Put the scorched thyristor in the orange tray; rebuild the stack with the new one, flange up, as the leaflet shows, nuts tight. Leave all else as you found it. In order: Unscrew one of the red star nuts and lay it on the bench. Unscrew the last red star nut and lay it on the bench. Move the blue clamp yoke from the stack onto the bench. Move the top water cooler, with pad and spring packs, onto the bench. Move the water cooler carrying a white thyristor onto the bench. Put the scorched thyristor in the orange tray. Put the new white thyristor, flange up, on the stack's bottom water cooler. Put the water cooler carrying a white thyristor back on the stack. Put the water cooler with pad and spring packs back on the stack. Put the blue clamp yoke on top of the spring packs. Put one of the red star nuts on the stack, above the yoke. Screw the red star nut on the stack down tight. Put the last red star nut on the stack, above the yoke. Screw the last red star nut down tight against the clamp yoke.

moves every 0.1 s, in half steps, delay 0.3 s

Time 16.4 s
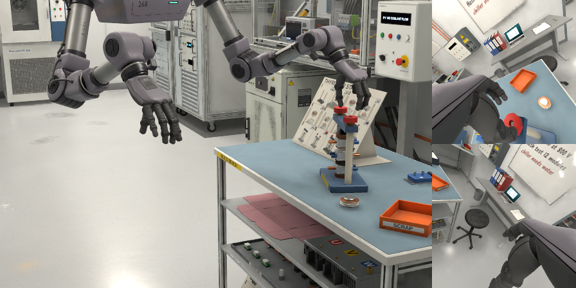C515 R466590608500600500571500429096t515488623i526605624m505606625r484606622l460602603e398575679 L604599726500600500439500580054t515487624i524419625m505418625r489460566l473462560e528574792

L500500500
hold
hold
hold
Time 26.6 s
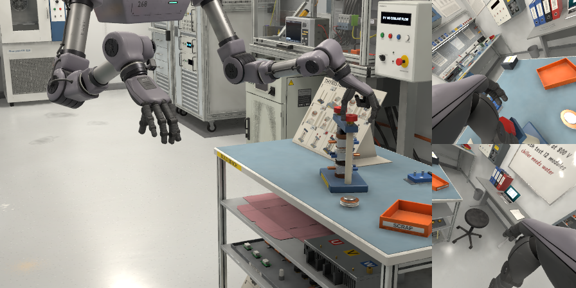C515 R466590608500600500571500429096t515488623i526605624m505606625r484606622l460602603e398575679 L612607721499600500402499520065t516500624i523420625m505420626r489460566l473462559e523573771

L496502557t495494500
L468506543500508500500t493502501
L452506518500508500500t491507501
L447506490499508502500t493512501
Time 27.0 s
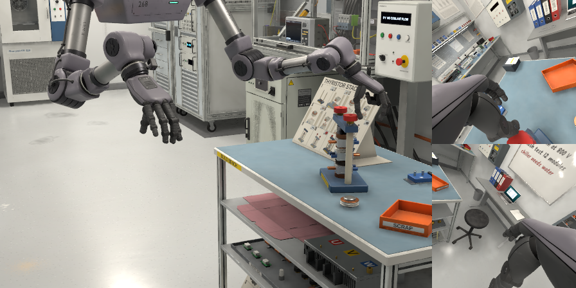C515 R467590608500600500571500429096t515488623i526605624m505606625r484606622l460602603e398575679 L619606727500600500403500523044t523479624i523420625m505420626r489460566l473462559e527572775

L456506464499506502500t497514501
L477504444499506502500t503513501
L503502441498506499500t506506500
L531496452498504499500t509497501
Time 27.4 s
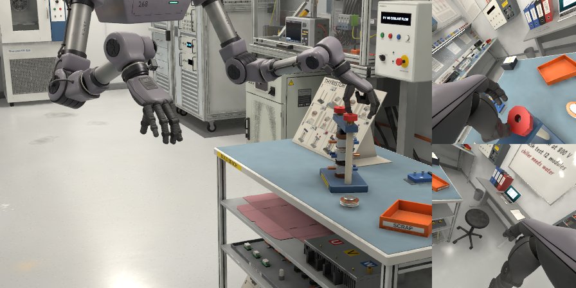C515 R467590609500600500571500430096t515488623i526605624m505606625r484606622l460602603e398575679 L609606730500600501404500528051t506486624i523420625m505420626r489460566l473462559e521576781

L547496479498504499500t508490501
L554496508499506498500t504486500
L542498538501506498500t500484500
L520500557502508499500t493487499
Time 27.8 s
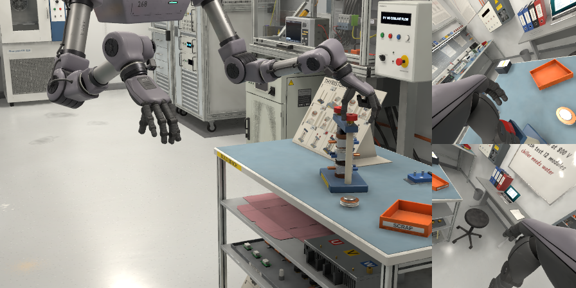C515 R466590608500600500571500429096t515488623i526605624m505606625r484606622l460602603e398575679 L611607720499600500405499531065t515500624i523420625m505420626r489460566l473462559e522574774

L489504557502508501500t491497500
L463506538500508500500t494503500
L447506511t497505501
L435506489t499506501
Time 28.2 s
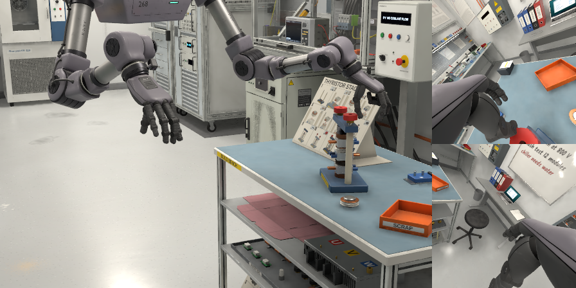C515 R467590608500600500571500430096t515488623i526605624m505606625r484606622l460602603e398575679 L617606729500600500407500536044t516479623i523420625m505420626r489460566l473462559e528573781

L443506479t502506501
L471504484t503503500
L495500497
hold
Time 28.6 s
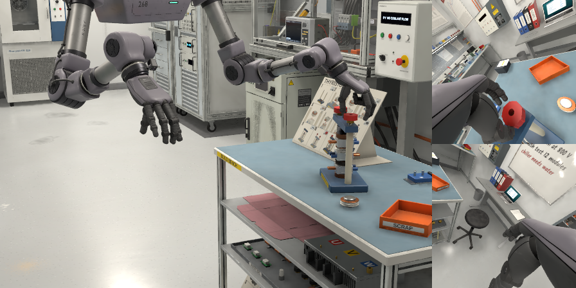C515 R466590608500600500571500429096t515488623i526605624m505606625r484606622l460602603e398575679 L605607728500600500407500538050t513485624i523420625m505420626r489460566l473462559e518578784

Lt501495500i500503500m500504500
Li500505500m500505500
Lt501495500m500505500
Lt500496500i500505500m500505500
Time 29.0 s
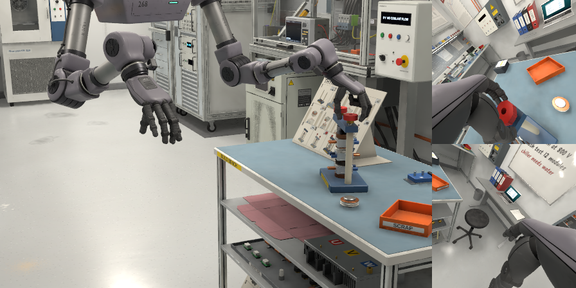C515 R466590608500600500571500429096t515488623i526605624m505606625r484606622l460602603e398575679 L604607728500600500407500538051t514486624i523421625m505420626r489460566l473462559e517578783

Lt500496500i500505500m500505500
Lt500501500i500505500m500505500
Li500505500m500505500
Li500501500m500506500
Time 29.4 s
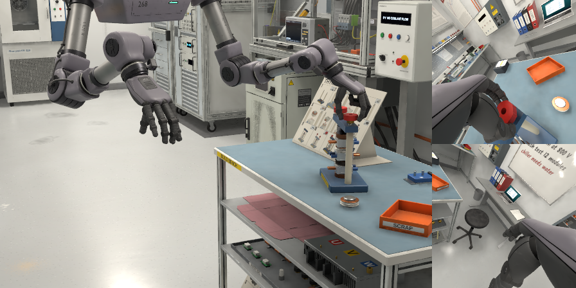C515 R466590608500600500571500429096t515488623i526605624m505606625r484606622l460602603e398575679 L604607728500600500407500538039t515481624i523427625m505427626r489460566l473462559e517578783

Li500499500m500503500
Lt501491499i500504499m500503498r500500499
Lt501485498i499508498m500506497r500500497l500500497
Lt500490499i500506499m500504498
Lt500490498i500506499m500505498r500500497
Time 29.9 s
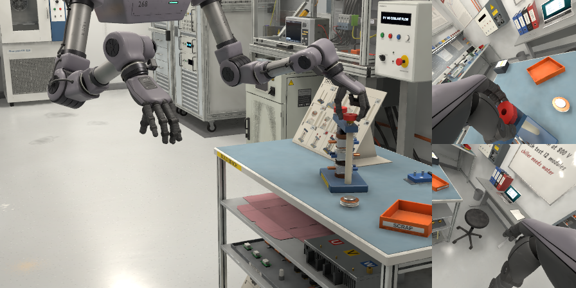C515 R466590608500600500571500429096t515488623i526605624m505606625r484606622l460602603e398575679 L605607728500600500407500538038t515483624i523429626m505431626r489460566l473462559e518578783

Lt501488498i499507499m500506498r500500497l500500498
Lt501487498m500507498l500500498
Lr500500497l500500498
Ll500499498
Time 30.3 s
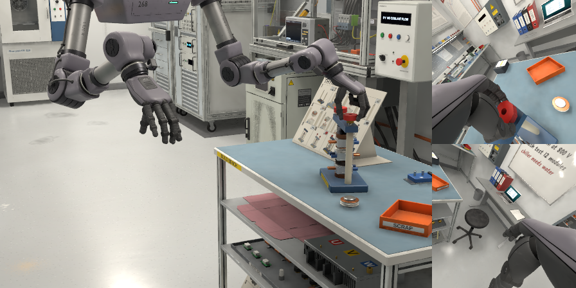C515 R466590608500600500571500429096t515488623i526605624m505606625r484606622l460602603e398575679 L604607728500600500407500538035t515481624i523430625m505431625r489460562l473462556e517578783

Lr500499497l500499498
hold
L498502499r500499498l500499498
hold
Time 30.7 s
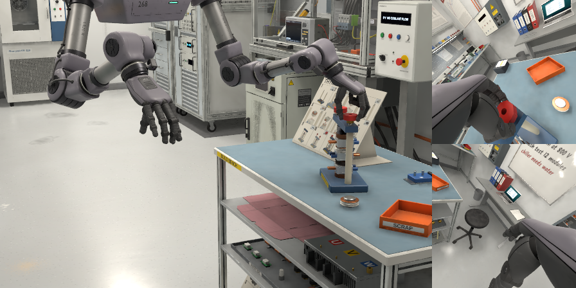C515 R466590608500600500571500429096t515488623i526605624m505606625r484606622l460602603e398575679 L604607728500600500407500538035t515481624i523430626m505432625r489460559l473462554e517578783

hold
Lr500499499l500499499
L498498499500498500500t501486498i499508498
L498496499500496500500t502484497i499509498m500508498r500499499
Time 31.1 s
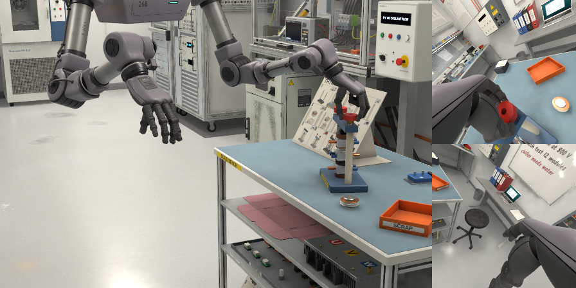C515 R466590608500600500571500429096t515488623i526605624m505606625r484606622l460602603e398575679 L604607728500600500407500538035t515481624i523430626m505432625r488458557l472461551e517578783

L498492499500494500500t502482496i499510497m500509497
L498490499500492500500t502481496i499511497
L499490498500492500500t502485497i499509498m500508497
L499492498500494500500t502483496i499510497m500509496
L498492499500494500500t502482496
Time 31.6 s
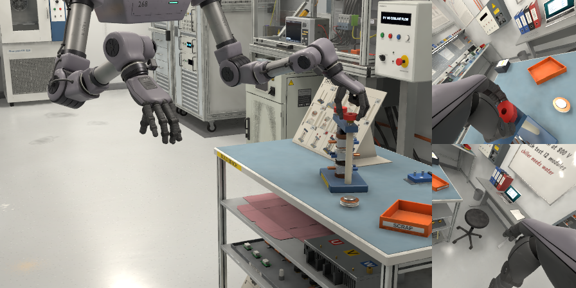C515 R466590608500600500571500429096t515488623i526605624m505606625r484606622l460602603e398575679 L604606728500600500406500534034t515480624i523430625m505431626r488457556l472460551e517578782

L500492500500494500500i499511497m500509497
hold
Lt501488498i499507499m500506499
hold
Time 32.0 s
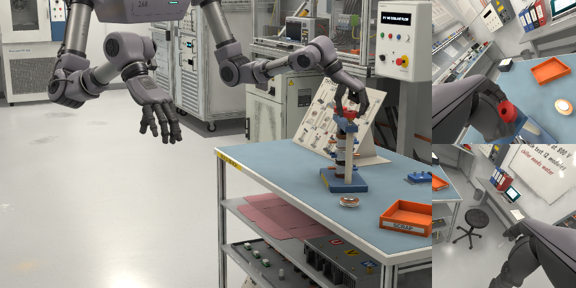C515 R466590608500600500571500429096t515488623i526605624m505606625r484606622l460602603e398575679 L604605728500600500404500529034t515480624i523430625m505432625r488457556l472460551e517578781

Lm500506498
L500496500i499508498
L500486500
L498476499
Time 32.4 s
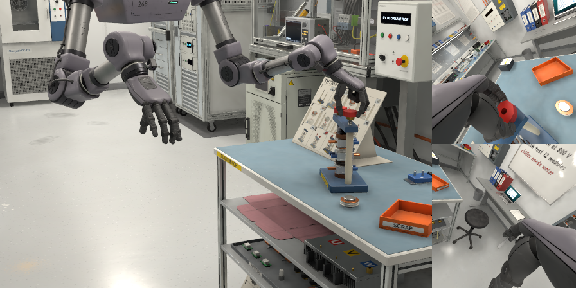C515 R466590608500600500571500429096t515488623i526605624m505606625r484606622l460602603e398575679 L604604728500600500404500529034t515480624i523430625m505431626r488457556l472460551e517578780

L490478499500504500500
L478484498500512500500
L455492499499524502500t501486497
L436500498499534502500t501484497i499509498m500507498
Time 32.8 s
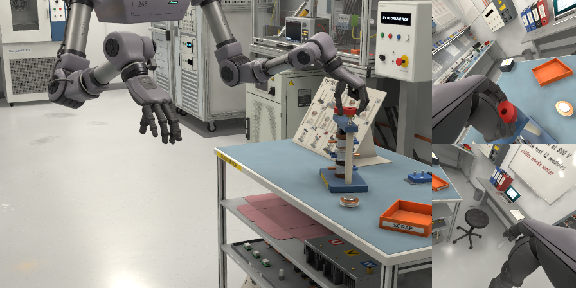C515 R466590608500600500571500429096t515488623i526605624m505606625r484606622l460602603e398575679 L604602728500600500404500529034t515481624i522430625m505432625r488457556l472460551e517578780

L428518498500538500500t501482496i499510498m500508498
L430538498500536500500t501481495m500508497
L441566497499532502500
L451586498499526502500t501481496
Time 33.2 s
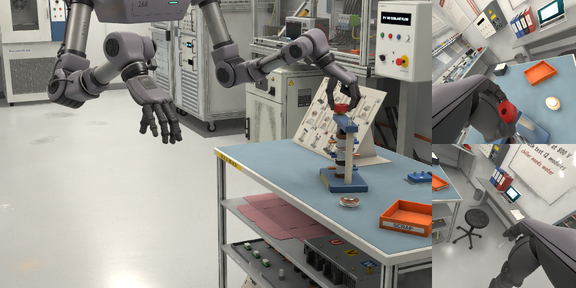C515 R466590608500600500571500429096t515488623i526605624m505606625r484606622l460602603e398575679 L593600727500600500412500547034t515481624i522431625m505432625r488457556l472460551e509581785

L463598499500520500500
L469602500500516500500
L473602499500514500500
L475602500500512500500
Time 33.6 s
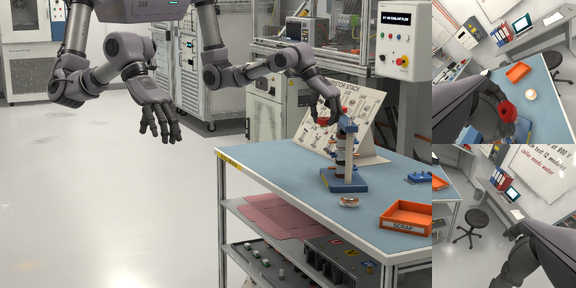C515 R466590608500600500571500429096t515488623i526605624m505606625r484606622l460602603e398575679 L582615727500600500424500565034t515480624i523430625m505432625r488457556l472460551e499583790

L477602500498512499500
L477602500498512499500
L480598499500510500500
L484592498500508500500
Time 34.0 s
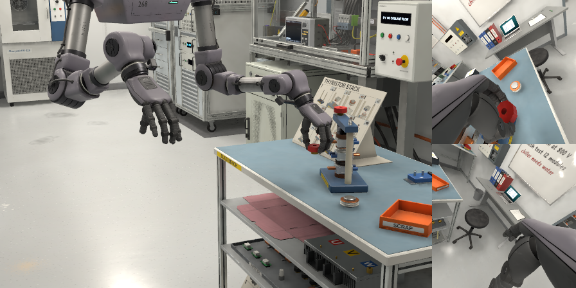C515 R466590608500600500571500429096t515488623i526605624m505606625r484606622l460602603e398575679 L576637727500600501431499572034t514480624i522430625m505432625r488457556l472460551e494583792

L492574500
L496550501498502499500
L498530499
L500514500
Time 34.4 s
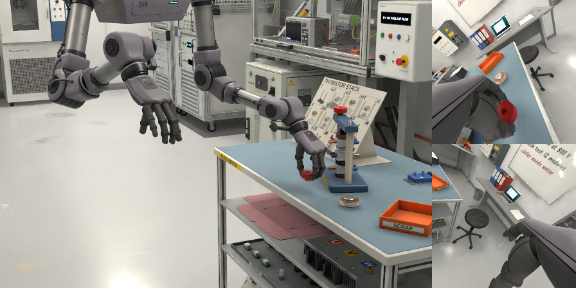C515 R466590608500600500571500429096t515488623i526605624m505606625r484606622l460602603e398575679 L572658727500600500436499577034t514480624i522430625m505432625r488457556l472460551e496583789

L502504501t502485497i499509498m500507498
Lt502488498i499508498m500505499
L500502500t502485497m500506498
Lt502483497i499510498m500507498
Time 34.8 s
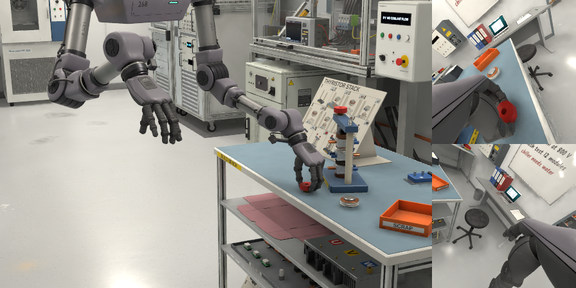C515 R466590608500600500571500429096t515488623i526605624m505606625r484606622l460602603e398575679 L572663726500600500437500578034t514480624i522431625m505432625r488457556l472460551e497583788

Lt501486497i499508498m500506498
Lt500495500i500503500m500502500
Lt500501500i500499500m500499500
hold
Li500499500m500499500
Lt500501500i500499500m500499500
Lt500503500i500497500m500496500
